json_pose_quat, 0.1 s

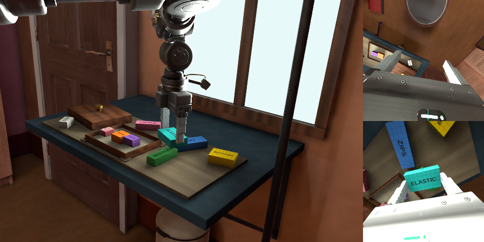R 513 -434 85, 0 0 -100, -60 -80 0, 81. L 316 34 338, 0 0 -100, 0 100 0, 110. Camera -203 -779 407, 86 38 -34, 42 -90 5
{"right": {"position": [0.513, -0.434, 0.085], "rotation": [0.000, 0.948, -0.318, 0.000], "gripper": 0.081}, "left": {"position": [0.316, 0.034, 0.338], "rotation": [0.000, 0.000, -1.000, 0.000], "gripper": 0.110}}

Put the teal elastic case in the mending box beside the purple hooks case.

{"right": {"position": [0.531, -0.382, 0.085], "rotation": [0.000, 0.966, -0.260, 0.000], "gripper": 0.079}, "left": {"position": [0.315, 0.034, 0.338]}}
